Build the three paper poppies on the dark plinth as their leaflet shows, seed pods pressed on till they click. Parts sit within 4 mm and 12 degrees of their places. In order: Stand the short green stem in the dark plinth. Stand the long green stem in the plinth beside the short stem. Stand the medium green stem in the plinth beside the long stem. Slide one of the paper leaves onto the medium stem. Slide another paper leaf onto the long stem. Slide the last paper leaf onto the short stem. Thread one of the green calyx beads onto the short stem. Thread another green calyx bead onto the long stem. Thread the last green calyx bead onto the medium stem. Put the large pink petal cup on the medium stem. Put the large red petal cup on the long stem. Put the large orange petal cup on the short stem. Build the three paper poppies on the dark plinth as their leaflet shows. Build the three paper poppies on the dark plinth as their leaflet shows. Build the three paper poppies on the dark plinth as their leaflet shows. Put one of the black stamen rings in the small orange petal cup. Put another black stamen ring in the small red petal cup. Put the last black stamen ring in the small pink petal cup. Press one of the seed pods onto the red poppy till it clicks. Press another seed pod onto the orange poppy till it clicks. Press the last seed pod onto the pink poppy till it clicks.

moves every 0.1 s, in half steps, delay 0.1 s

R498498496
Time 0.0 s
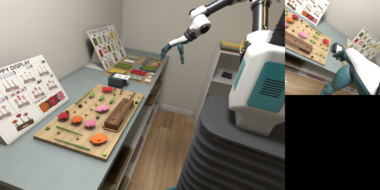C529 R553572486500600500409500541096t515488623i521606624m504606625r487607622l472604602e638477487

Rm500498500
Ri498500500m500481499r500489501l500498501
Ri496500500m500456485r500458494l502476507
Ri495500500m502446462r502437467l506446496
Rm502460457r503451448l507440468
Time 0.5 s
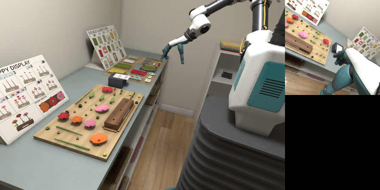C529 R553572486500600499409500541085t515488623i518605624m504571617r487575620l473588608e638477486

Ri498500500m502484470l505463455
Rl501490466
Rm500499494l500500486
Rt500501500i500499500m500500496r500500495l500501494
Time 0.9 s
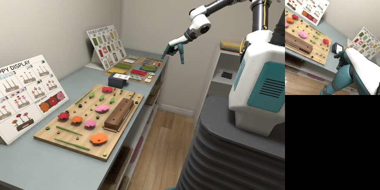C529 R553572486500600499409500541072t515488623i515605624m506544578r490540571l478538564e638477486

R500488511506502499500t500512501i500489501m500500497
R502476534513504499500t500515501i500487501
R504458562521508497500t500513499i500485495
R505444585529510496500t500511493i500486487
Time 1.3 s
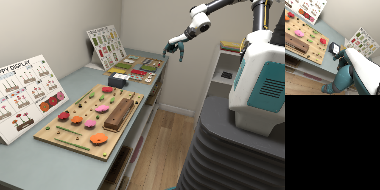C529 R553569491500600505410498543053t515501624i515593625m506544575r490540566l479539560e640478487

R508440595531510497500t500513484i500487483
R509442594530508498500t501510485i501490489
R510450581523508498500t501510489i501490495
R509462559517506499500t501510496i501491499
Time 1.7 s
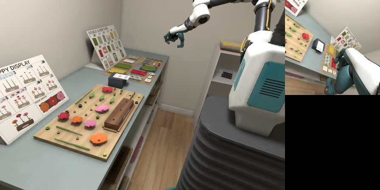C529 R555557511503597525413490548029t516516609i516575608m506544575r490540566l479539560e647481489

R505476535511504500500t501512499i501492500
Rt501510500
Ri501495500
R498498496t500496499i501496499
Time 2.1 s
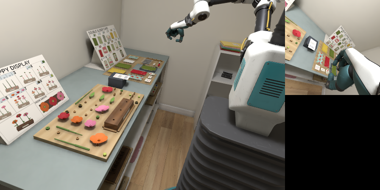C529 R557554518504595531414488549011t517529607i517566608m506544574r490540566l479539560e650484491

Rt500502497i502489495m500500497r500501498l500500498
Rt500501500i500499500m500499500r500501500l501500500
Rm500500501
R498496496t500502500i499500501m500500501r499500500l501500500
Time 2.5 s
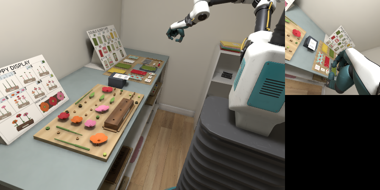C529 R557554518504595531414488549007t517530606i519560606m506543573r490541566l479539559e650484491

R496494495t500501500i499502500r500499500l499500500
Ri500502500l499500500
R498496495t500499501
Rl501500500
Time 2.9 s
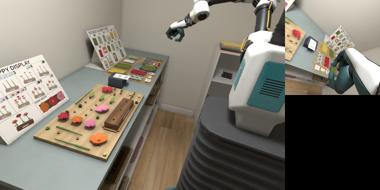C529 R556553518504595531414488549007t517531606i518563607m506543574r490540566l478539559e650483490

hold
R499498498
R499504498r500501500e503514507
R497514499e503526507
R497528497e503540507
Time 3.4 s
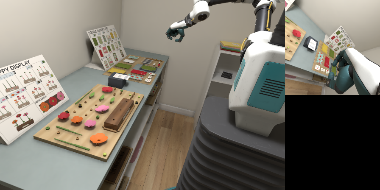C529 R556554518504595531414488549008t517530607i518564607m506543574r490540566l479539559e650483490

R497536497e506552508
R498544496e505558511
R499552498e502560514
R499548498e502558514
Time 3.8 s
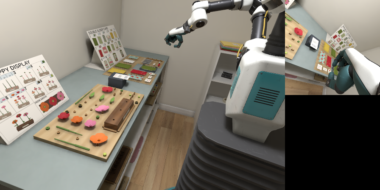C529 R556564518504595531414488549008t517530607i518564607m506543574r490540566l479539559e650492491

R497538499e505554511
R498536496e505554511
R498536496e505556511
R498538496e506558513
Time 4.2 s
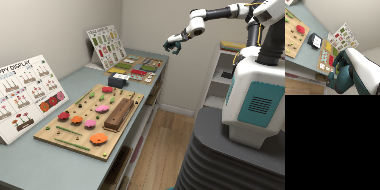C529 R556573518504595531414488549008t517530607i518564607m506543574r490540566l479539559e650502493

R499536498e506558513
R499536498501500497500e506558513
R499538498e506562513
R498542496e507570516
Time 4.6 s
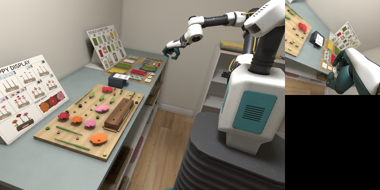C529 R556582518505595531414488549008t517530607i518564607m506543574r490540566l479539559e650512495

R498544496e509574520
R498542496e509574520
R498542496500500500500e509576520
R498544496e508580523
